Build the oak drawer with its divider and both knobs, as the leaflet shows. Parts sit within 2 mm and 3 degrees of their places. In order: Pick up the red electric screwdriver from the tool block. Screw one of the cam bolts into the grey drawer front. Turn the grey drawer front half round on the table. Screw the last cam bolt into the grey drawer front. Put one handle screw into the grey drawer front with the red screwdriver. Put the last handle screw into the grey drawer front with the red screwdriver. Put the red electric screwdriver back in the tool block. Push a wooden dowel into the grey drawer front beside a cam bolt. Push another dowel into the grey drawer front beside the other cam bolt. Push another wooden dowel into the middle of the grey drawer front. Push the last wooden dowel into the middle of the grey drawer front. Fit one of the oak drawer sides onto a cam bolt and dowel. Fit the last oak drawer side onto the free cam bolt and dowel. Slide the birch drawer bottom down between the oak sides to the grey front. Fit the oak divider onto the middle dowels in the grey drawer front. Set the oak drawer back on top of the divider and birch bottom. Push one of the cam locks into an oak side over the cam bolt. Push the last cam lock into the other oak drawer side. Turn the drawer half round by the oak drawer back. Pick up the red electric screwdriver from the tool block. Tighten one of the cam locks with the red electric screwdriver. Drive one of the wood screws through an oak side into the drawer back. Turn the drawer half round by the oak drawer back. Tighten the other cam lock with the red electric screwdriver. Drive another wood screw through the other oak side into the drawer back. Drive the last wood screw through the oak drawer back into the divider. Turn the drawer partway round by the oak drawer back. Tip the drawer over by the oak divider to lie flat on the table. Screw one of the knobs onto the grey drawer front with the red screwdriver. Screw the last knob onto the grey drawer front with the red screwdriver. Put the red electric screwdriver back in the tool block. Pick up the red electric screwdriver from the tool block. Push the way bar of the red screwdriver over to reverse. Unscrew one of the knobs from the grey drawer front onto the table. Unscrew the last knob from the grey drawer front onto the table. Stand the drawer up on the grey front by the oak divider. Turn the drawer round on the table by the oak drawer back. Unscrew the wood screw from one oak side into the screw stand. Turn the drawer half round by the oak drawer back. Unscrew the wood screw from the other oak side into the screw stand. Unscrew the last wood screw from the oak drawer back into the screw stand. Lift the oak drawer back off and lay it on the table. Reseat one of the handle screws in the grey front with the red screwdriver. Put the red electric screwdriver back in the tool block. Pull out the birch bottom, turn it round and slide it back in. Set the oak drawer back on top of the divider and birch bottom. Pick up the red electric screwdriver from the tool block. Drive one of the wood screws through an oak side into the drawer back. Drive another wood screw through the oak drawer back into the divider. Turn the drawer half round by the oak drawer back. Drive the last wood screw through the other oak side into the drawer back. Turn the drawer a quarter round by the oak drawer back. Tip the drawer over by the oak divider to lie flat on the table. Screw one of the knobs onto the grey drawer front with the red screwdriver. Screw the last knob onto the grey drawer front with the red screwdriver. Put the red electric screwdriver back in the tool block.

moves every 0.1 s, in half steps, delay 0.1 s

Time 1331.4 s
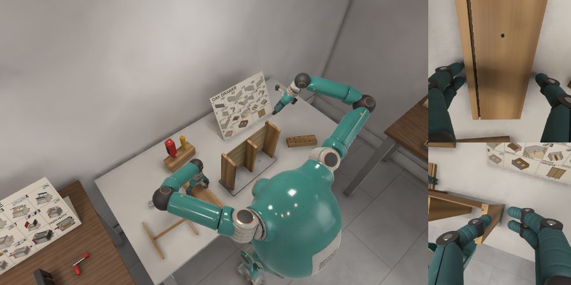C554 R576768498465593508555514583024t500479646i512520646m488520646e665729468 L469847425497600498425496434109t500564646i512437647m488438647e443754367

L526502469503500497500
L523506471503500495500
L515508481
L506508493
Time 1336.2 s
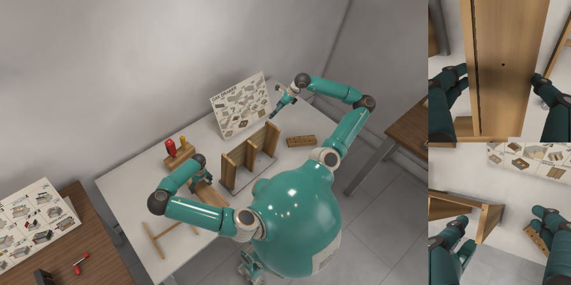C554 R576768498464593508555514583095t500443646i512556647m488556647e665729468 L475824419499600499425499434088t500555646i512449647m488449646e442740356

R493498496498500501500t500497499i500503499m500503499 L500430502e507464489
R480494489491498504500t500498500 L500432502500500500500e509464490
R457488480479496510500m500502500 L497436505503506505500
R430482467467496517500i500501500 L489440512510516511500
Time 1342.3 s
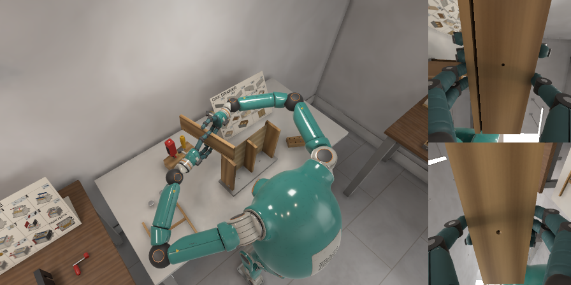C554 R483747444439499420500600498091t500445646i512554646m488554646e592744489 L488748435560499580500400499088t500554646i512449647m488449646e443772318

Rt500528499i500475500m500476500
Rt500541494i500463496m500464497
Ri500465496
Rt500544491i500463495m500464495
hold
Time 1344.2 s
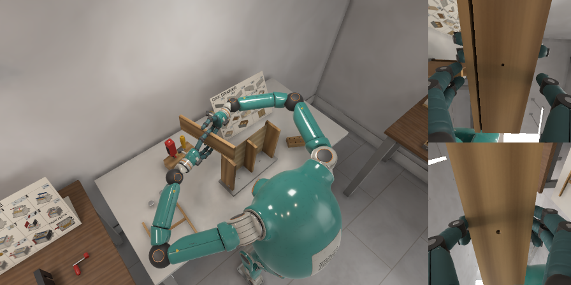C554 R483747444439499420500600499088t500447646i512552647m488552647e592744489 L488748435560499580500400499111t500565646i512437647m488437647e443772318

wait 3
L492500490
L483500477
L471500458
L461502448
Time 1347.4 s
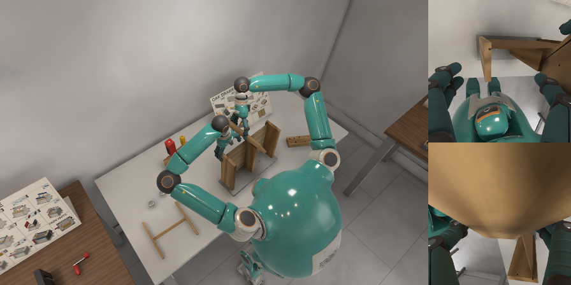C554 R526758455500594465455531584083t500450646i512545646m488554647e600708477 L513763434517597516574477563109t500563646i512436647m488436647e451732376

R549560501547470501500i500477498e527478488 L503494505t500505498
R536552502537476498500
R522536501525484498500 Lt500507497
R511526498515492495500 Lt500509497
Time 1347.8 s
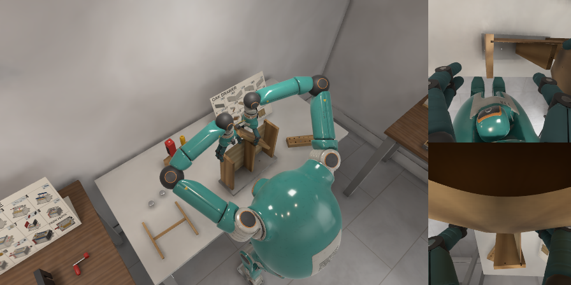C554 R536768456502600494440506579082t500448645i512543645m488553647e608705475 L513765434513598512575482564107t500561647i512436647m488436647e453732379

Lt500510496
Lt500511496
hold
Lt500511496
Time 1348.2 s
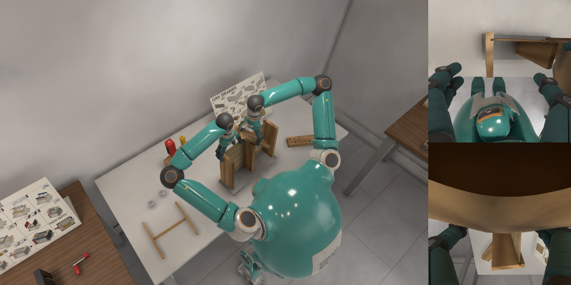C554 R538770457499600499436501577082t500448645i512543645m488553647e610705476 L513765434513599511575483564109t500562647i512436647m488436647e453732379

Lt500511495
Lt500511495
hold
L505484505503500495500
R499516494511498488500 Lt500510496
hold
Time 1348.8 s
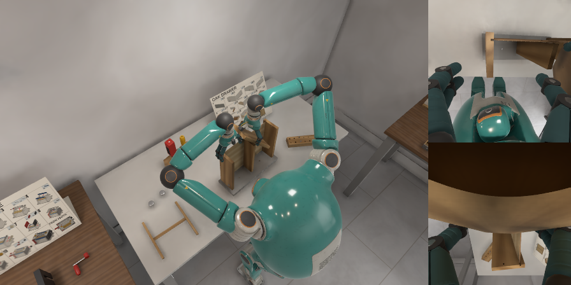C554 R538770457499600498436501577082t500448645i512543645m488553647e611705476 L513765434513599511575483564111t500565645i512436647m488436647e453732379

Ri500473497m500463495
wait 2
R500514492 L501484502
R502512490 L496486499
R503510488 L493490496t500508496
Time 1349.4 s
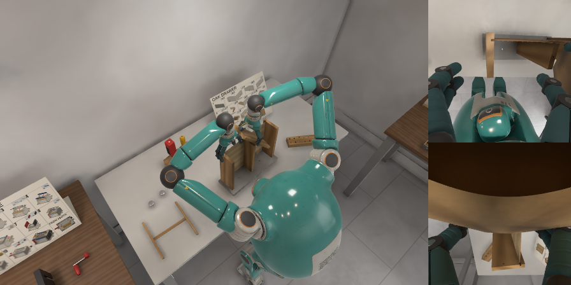C554 R539770456499600499436500577082t500448645i512542645m488553647e611705476 L513765434512599511575483564113t500566645i512436647m488436647e453732379

R502508490 L491492494
R504506491 L488492489t500505498
R505504489 L485494486t500503499
R505500489 L483496486t500501500
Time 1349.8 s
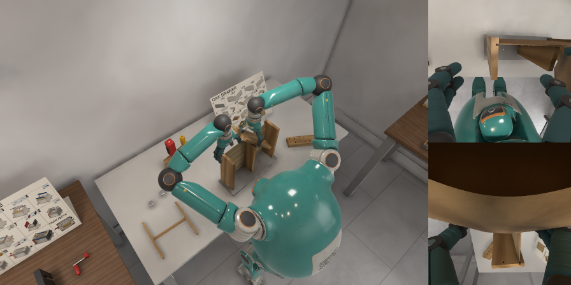C554 R540771455501600501436500577082t500448645i512542645m488553647e610704475 L510764432513598512575482564118t500571643i512436647m488436647e451732376

R504498491 L481498483t500497501
R506496491 L479500483t500494503
R506496491 L479500483t500494503
R506496491 L482500481
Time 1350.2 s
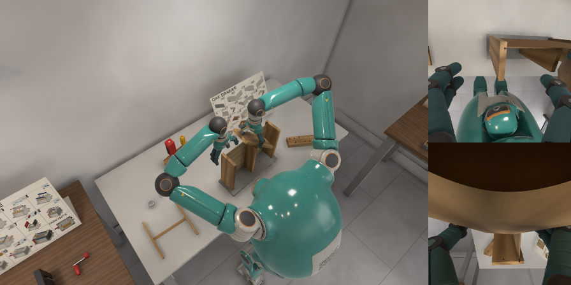C554 R541771453504600503436500577082t500448645i512542645m488553647e609703474 L507764429515598513575481564117t500571643i512436647m488436647e449733371

R504496491 L482500481
L481500485t500499500
R500498498 L484500488
hold
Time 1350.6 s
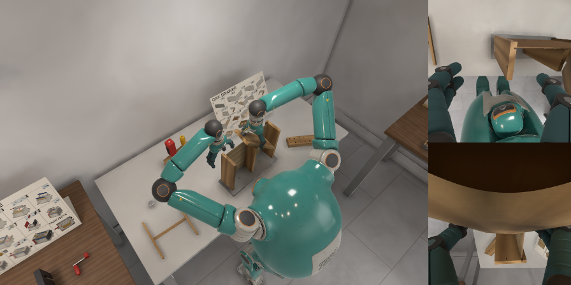C554 R542770451504600503436500577082t500448645i512542645m488553647e610703474 L502764425515598513575480564112t500566646i512436647m488436647e447734366

L499500498
hold
hold
L490500491
L478500480
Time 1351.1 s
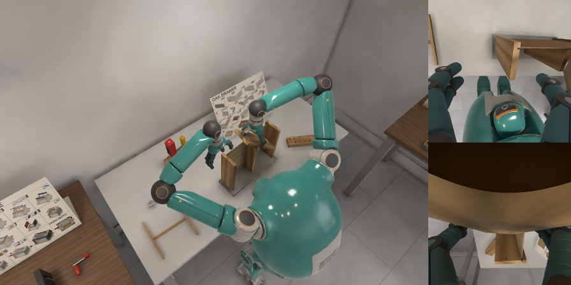C554 R542770451504600503436500577082t500448645i512542645m488553647e610703474 L501764424515598513575480564112t500565646i512436647m488436647e446734364

L457500463
L441500447
L430496438502500500500e486500402
L425492433503500503500
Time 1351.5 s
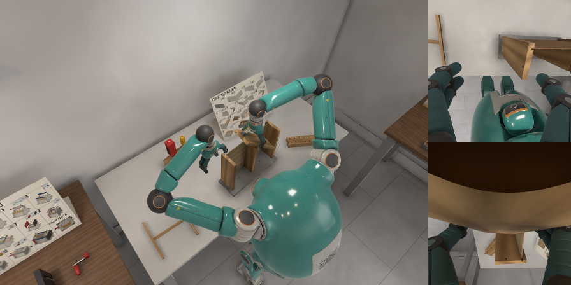C554 R542770452504600503436500577082t500448645i512542645m488553647e610703474 L493764417515598513575480564112t500565646i512436647m488436647e443735354

L425488433505498503500
L426488431507498504500
L426486431507498506500
L424484431507498506500
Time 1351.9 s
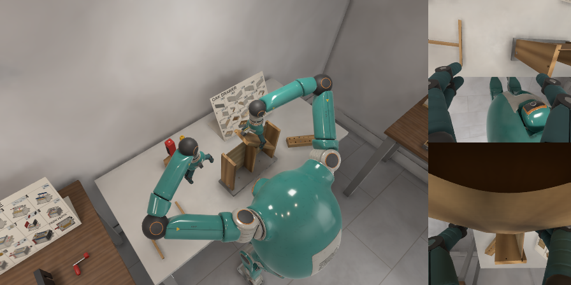C554 R542770451504600503436500577082t500448645i512542645m488553647e610703474 L479762405514598517574479563112t500565646i512436647m488436647e443735329

L425484433507498506500
L424484431507498506500
L424486431507498504500
L425486433507498504500
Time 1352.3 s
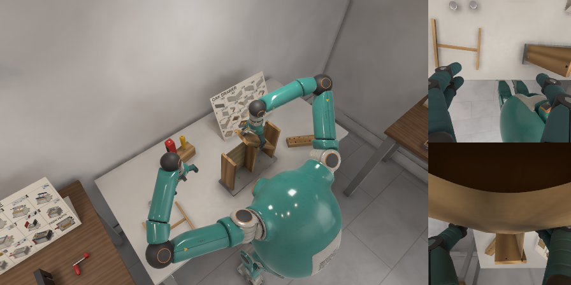C554 R542770451504600503436500577082t500448645i512542645m488553647e610703474 L460758388509597523574478563112t500565646i512436647m488436647e451732306

L425486433507498506500e554480437
L424484431509498506500e550486446
L424484431509500506500e543490457
L426486431507500506500
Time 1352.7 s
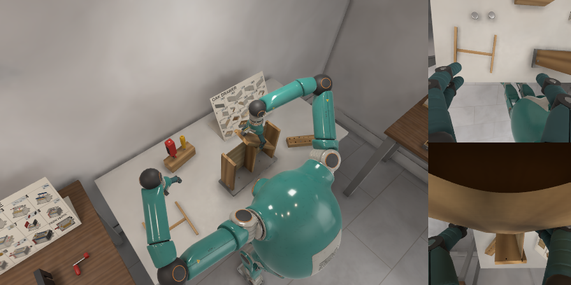C554 R542770451504600503436500577082t500448645i512542645m488553647e610703474 L445756376506596529574476563112t500565646i512436647m488436647e463727291

L429488436505498503500
L434486439507498504500
L451492456505498505500
L470496472
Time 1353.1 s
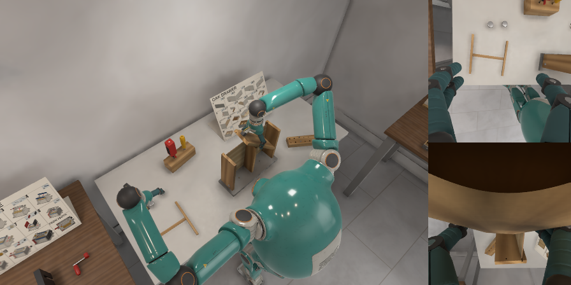C554 R542770452504600503436500577082t500448645i512542645m488553647e610703474 L428752360503594535574474562112t500565646i512436647m488436647e470726286

L487498487
L497498497500500500500
hold
L500500500
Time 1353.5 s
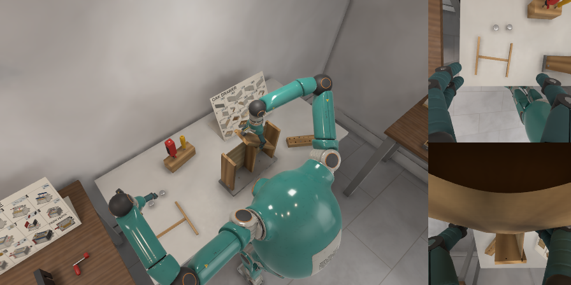C554 R542770452504600503436500577082t500448645i512542645m488553647e610703474 L424751357501593536574475562112t500565646i512436647m488436647e470726285

R500496500
R500486500
R500474500
R500464500
R500460500
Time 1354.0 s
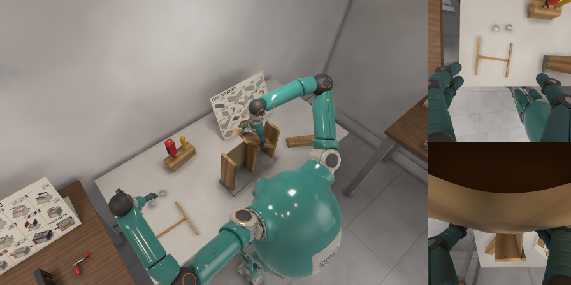C554 R542768452504600503436500577082t500448645i512542645m488553647e610702473 L424751357501593536574475562112t500565646i512436647m488436647e470726285

R500458500e505484487
R500458500
R500456498
R500454500
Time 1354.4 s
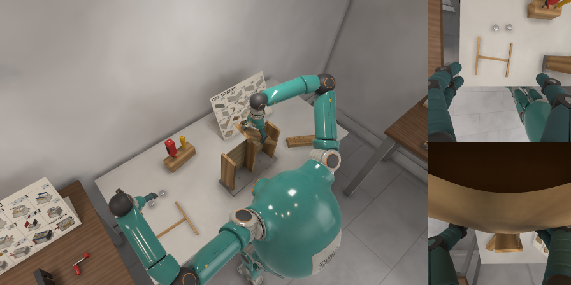C554 R542760452504600503436500577082t500448645i512542645m488553647e611700471 L424751357501593536574475562112t500565646i512436647m488436647e470726285

R498454500
R498458500
R500458500
R500458500e501486486
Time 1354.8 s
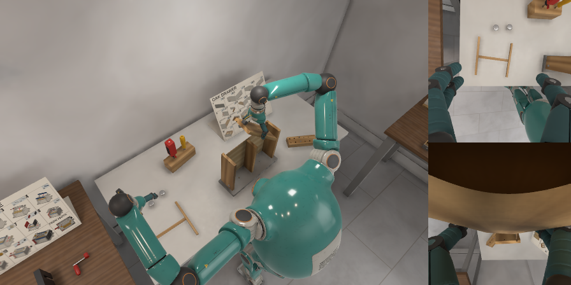C554 R542750451504600503436500576082t500448645i512542645m488553647e611698470 L424751357501593536574475562112t500565646i512436647m488436647e470726285

R500462500e501486486
R500470498e500490490
R500482498
hold
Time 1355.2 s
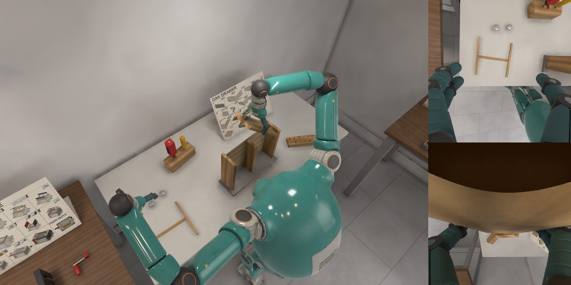C554 R542743451504600503435500576082t500448645i512542645m488553647e611695467 L424751357501593536574475562112t500565646i512436647m488436647e470726285

R500498502
hold
R500498500
B500501500
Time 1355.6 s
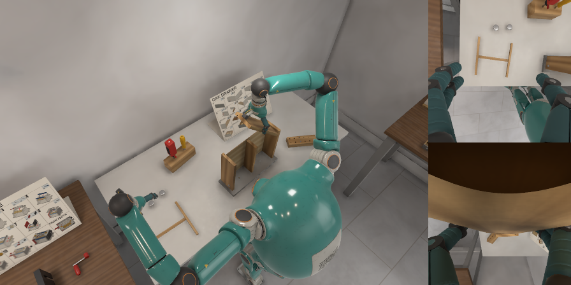C554 R542741451504600503435500576082t500448645i512542645m488553647e611695467 L424751357501593536574475562112t500565646i512436647m488436647e470726285

B499504500
B497508500
B496511500
B496514499
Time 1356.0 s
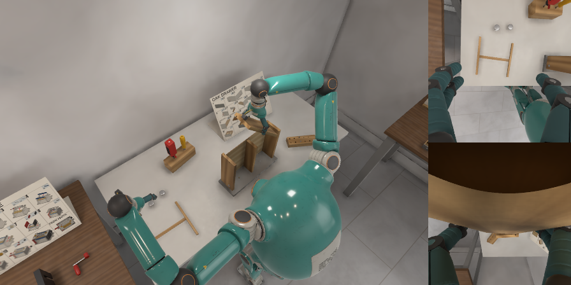C554 R541742450504600503435500576082t500448645i512542645m488553647e610695466 L422751355501593536574475562112t500565646i512436647m488436647e469726284

B495516499
B494519500
B494521500
B493524499
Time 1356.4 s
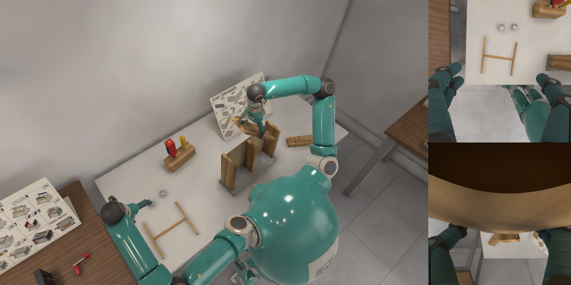C554 R537742445504600503436500576082t500448645i512542645m488553647e606695460 L419751350501593536574475562112t500565646i512436647m488436647e465726278

B492527499
B491529499
B490531499
B490533499
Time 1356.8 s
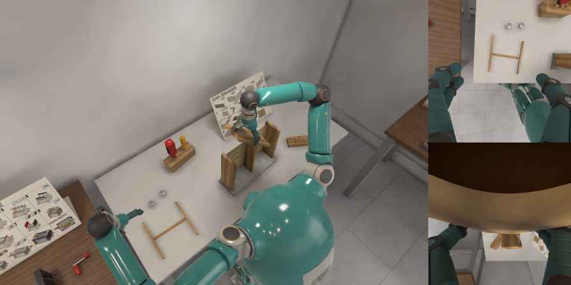C554 R530741433504600503436500577082t500448645i512542645m488553647e600695450 L411751339502593536575475562112t500565646i512436647m488436647e458726269

B489535500
B489536500
B489537499
B489538498
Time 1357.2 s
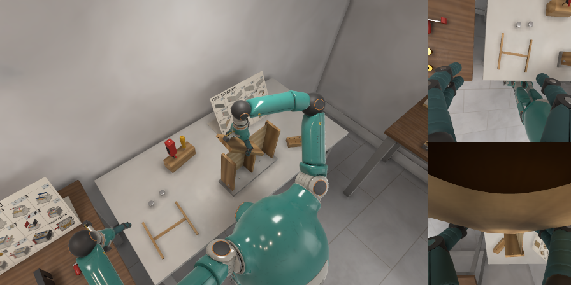C554 R520741420504600503436500577082t500448645i512542645m488553647e591695437 L401751326502593536575475562112t500565646i512436647m488436647e449726256

B488539499
B488539499
B488539499
B488540499
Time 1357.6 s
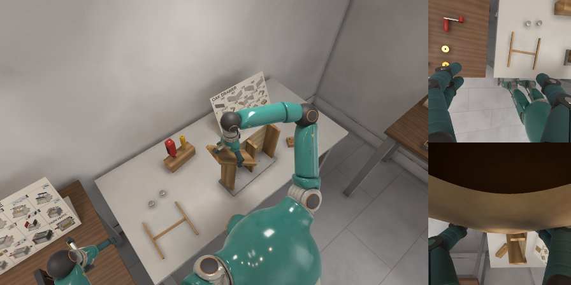C554 R512741408504600503436500577082t500448645i512542645m488553647e581695423 L392751314502593536575475561112t500565646i512436647m488436647e438726242

B488540499
B487540499
B488539499
B488538499
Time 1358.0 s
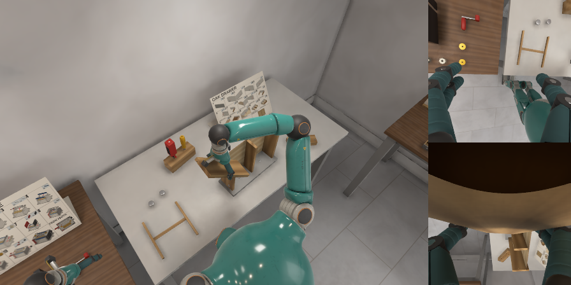C554 R500741392504600503436500577082t500448645i512542645m488553647e571695408 L380751299502593536575475561112t500565646i512436647m488436647e427726228

B489536499
B489535499
B490534499
B490533499
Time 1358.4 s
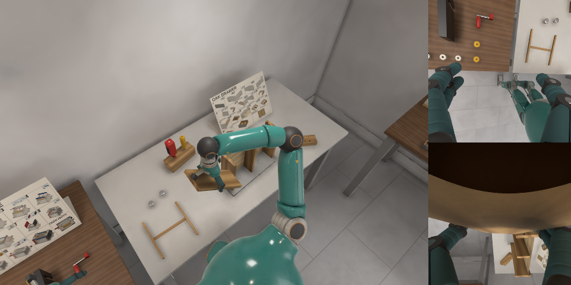C554 R491741379504600503437500577082t500448645i512542645m488553647e561695395 L371751286502593536575475561112t500565646i512436647m488436647e417726215

B490531500
B491528500
B492525499
B493523499
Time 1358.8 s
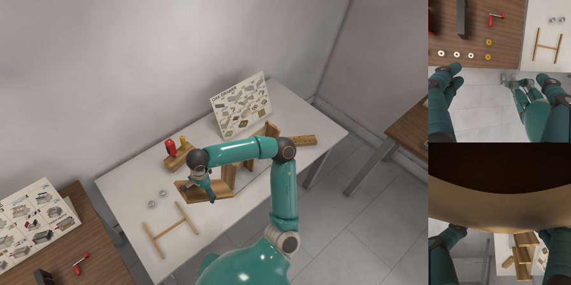C554 R484741369504600503437500577082t500448645i512542645m488553647e553695383 L363752276502593536575475561112t500565646i512436647m488436647e409726204

B494521499
B495518500
B495515500
B496512500
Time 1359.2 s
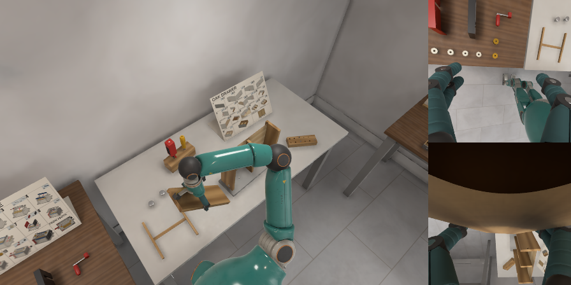C554 R478741361504600503437500578082t500448645i512542645m488553647e548695376 L357752268502593536575475561112t500565646i512436647m488436647e403726196

B497509500
B498506500
B499503500
hold
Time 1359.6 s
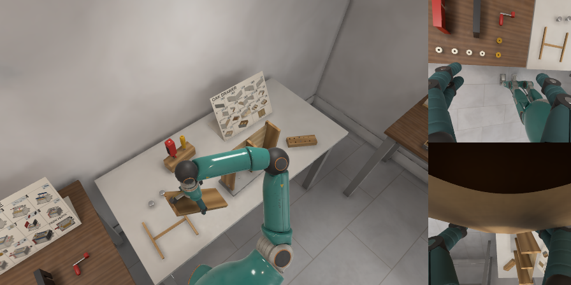C554 R476741358504600503437500578082t500448645i512542645m488553647e545695372 L355751265502593536575475561112t500565646i512436647m488436647e401726193

hold
R502498511500510500500
R503496521500520500500
R505496538500536500500
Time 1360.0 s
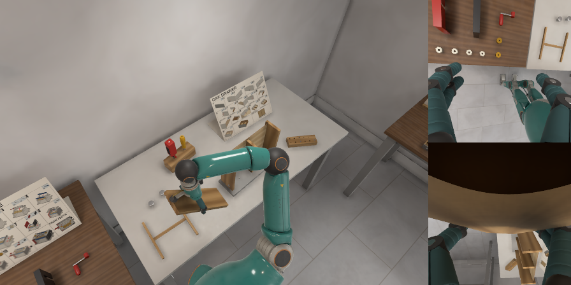C554 R476741359504600503441500581082t500448645i512542645m488553647e545695372 L355751265502593536575475561112t500565646i512436647m488436647e401726193

R508496553501552502500
R512496564501560502500e518502502
R512494564501562502500e516500500
R510494564501562502500e512502501
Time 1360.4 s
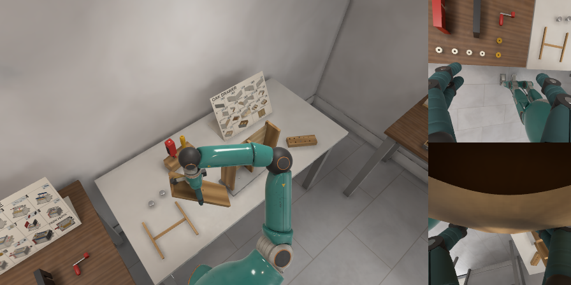C554 R478741369503600501470500595082t500448645i512542645m488553647e548697373 L355751265502593536575475561112t500565646i512436647m488436647e401726193

R510494564501562502500e510504502
R511494566502562500500e506502501
R511494566502562500500e504502501
R510494564501562502500e500502502
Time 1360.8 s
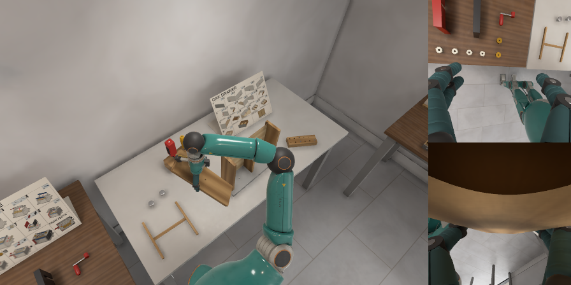C554 R480740385502600500522499598082t500448645i512542645m488553647e550697374 L355751265502593536575475561112t500565646i512436647m488436647e401726193

R510494564501562502500e497504503
R510494564501562502500e495502503
R510500562501560502500e493502503
R509510551502548500500
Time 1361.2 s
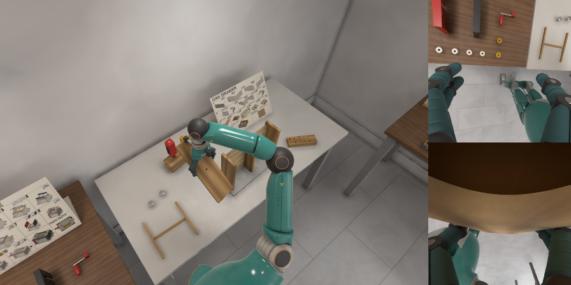C554 R482739397501600499559500580082t500448645i512542645m488553647e550698374 L355751265502593536575475561112t500565646i512436647m488436647e401726193

R506528536502534500500
R502546519502520500500
R501562506
R502572500
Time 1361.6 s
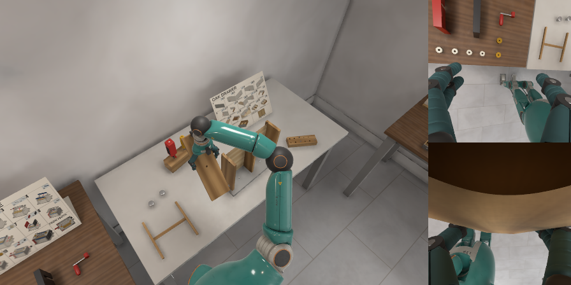C554 R483747406500600500580500560082t500448645i512542645m488553647e550700376 L355751265502593536575475561112t500565646i512436647m488436647e401726193

R500574498e513518513
R500576500e509516512
R500576498e507518514
R500576498e505520514
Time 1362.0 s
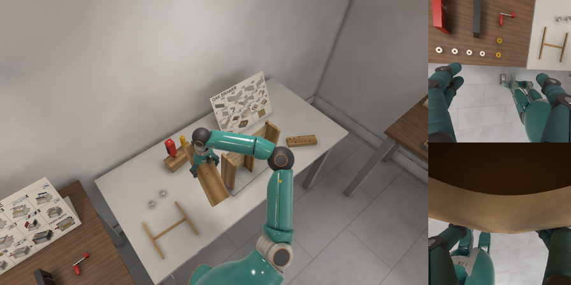C554 R483764406500600501580499560082t500448645i512542645m488553647e552704380 L355751265502593536575475561112t500565646i512436647m488436647e401726193

R500578500e501522515
R500576500e496522516
R500572498e499520514
R502576499e494522515
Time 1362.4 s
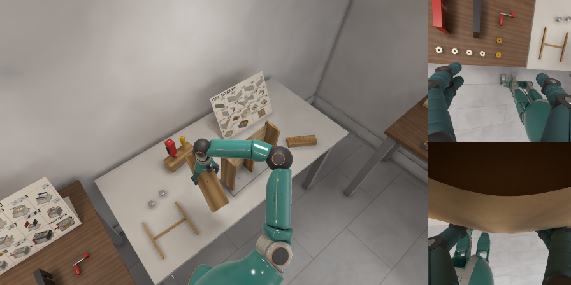C554 R483781406500600501580499560082t500448645i512542645m488553647e553709383 L355751265502593536575475561112t500565646i512436647m488436647e401726193

R500576500e492522515
R500574500e491522514
R500574498e489522514
R500576498e486526515
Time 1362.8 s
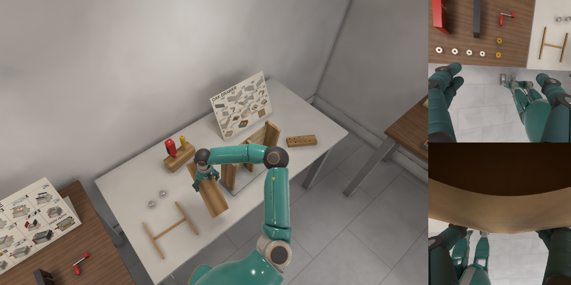C554 R483797406500600501580499560082t500448645i512542645m488553647e551714386 L355751265502593536575475561112t500565646i512436647m488436647e401726192

R499568498498498501500e483522512
R500550500e489518510
R502530500500500500500
R500512500
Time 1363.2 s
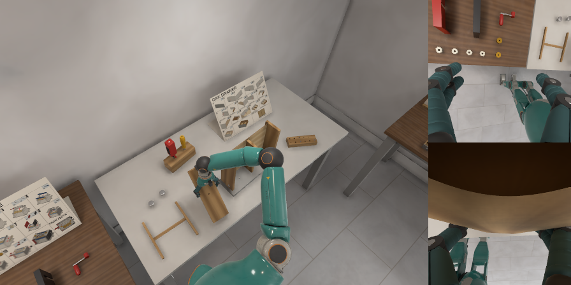C554 R483810406500600500579500561082t500448645i512542645m488553647e547719389 L355751265502593536575475561112t500565646i512436647m488436647e401726193

hold
hold
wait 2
R500504498t500539493i500476497m500464496
R500512498t500534495i500480498m500468497
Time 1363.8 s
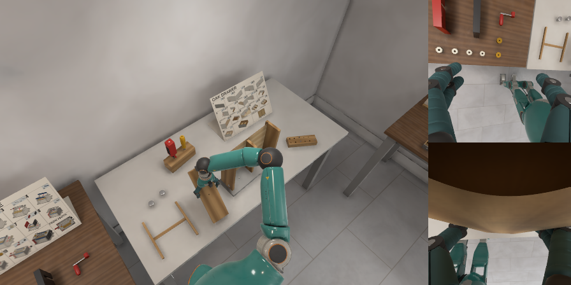C554 R483812406500600500580500561082t500448645i512542645m488553647e547719389 L355751265502593536575475561112t500565646i512436647m488436647e401726193

R500518500t500530497i500483499m500471498
R500520500t500528498i500485500m500473499
R497518503t500526498i500487500m500475499
R494516507500500502500t500525499i500487500m500476499
